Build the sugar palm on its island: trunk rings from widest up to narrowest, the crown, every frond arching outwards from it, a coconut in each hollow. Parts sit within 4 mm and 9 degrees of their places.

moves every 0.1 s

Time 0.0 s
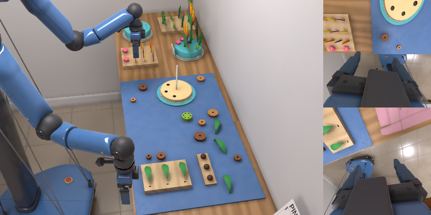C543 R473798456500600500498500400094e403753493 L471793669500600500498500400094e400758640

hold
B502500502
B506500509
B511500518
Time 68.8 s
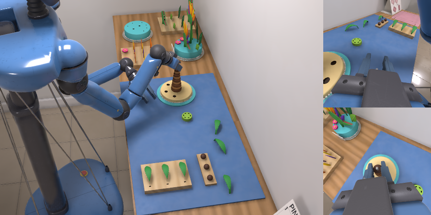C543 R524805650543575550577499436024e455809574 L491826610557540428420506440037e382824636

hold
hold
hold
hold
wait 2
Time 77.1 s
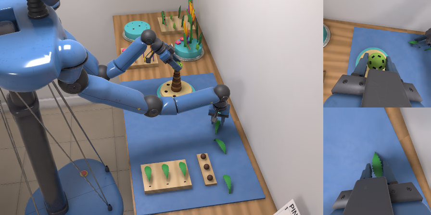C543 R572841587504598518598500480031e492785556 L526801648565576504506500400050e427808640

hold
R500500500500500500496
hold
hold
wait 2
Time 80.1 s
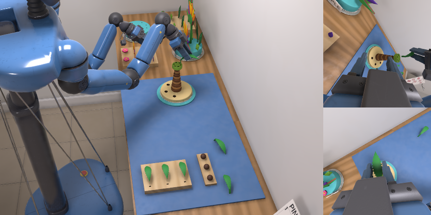C543 R538785645557582490481501402030e465782598 L491795685579560488540435435060e402818657

hold
hold
hold
R501501500501500500500
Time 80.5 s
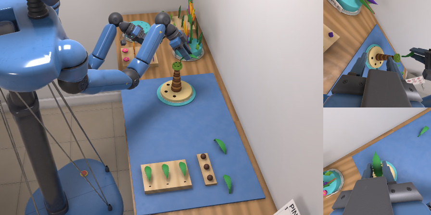C543 R538785645557582491481501402030e465782598 L491795685579560488540435435060e402818657

R501503500
R500504500
R500504500
R500504501
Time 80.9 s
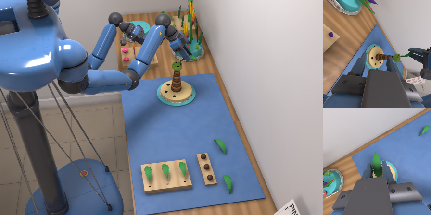C543 R538786645557582491481502402030e465783598 L491795685579560488540435435060e402818657

R500504500
R499505500
R499506500
R499506500
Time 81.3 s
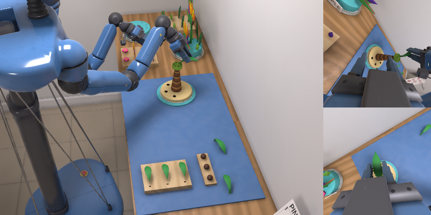C543 R538789645557582491481502402030e465784597 L491795685579560488540435435060e402818657

R499505500
R499503500
R500502500
hold
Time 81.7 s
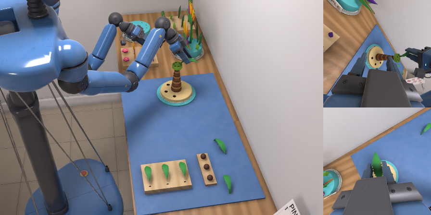C543 R538790646557582491481502402030e464785597 L491795685579560488540435435060e402818657

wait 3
R500499500500500500510
R500499500500500500509
hold
hold
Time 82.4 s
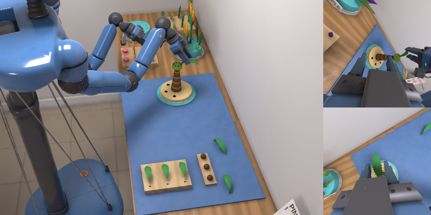C543 R538790646557582491481502402039e464785597 L491795685579560488540435435060e402818657

R498497500
R496491500
R498487498500499500500
R502487493501498500500
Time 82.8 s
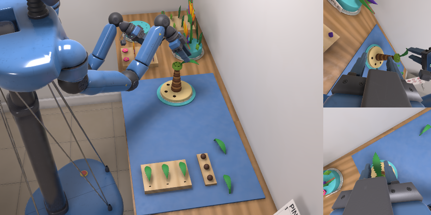C543 R537787645557582491482502402039e465784597 L491795685579560488540435435060e402818657

R511489483500495500504
R521489470499491501500
R527494459497488502500
R528503453493485503500
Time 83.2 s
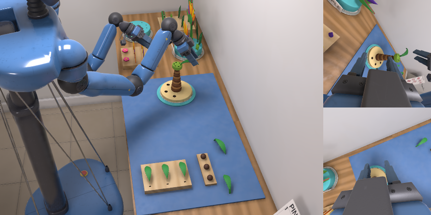C543 R546783631556583498497499400043e470786591 L491795685579560488540435435060e402818657

R527512451490483504500
R525517450488482505500
R523520450488481505500
R521520449488481506500
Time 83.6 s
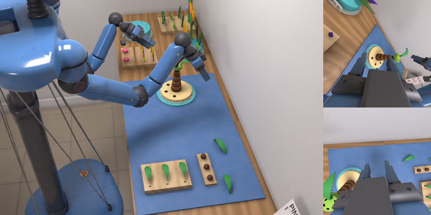C543 R557791609550587498526483405043e477791577 L491795685579560488540435435060e402818657

R519521448488481507500
R517522449489480507500
R515522448490479507500
R514522447490479508500
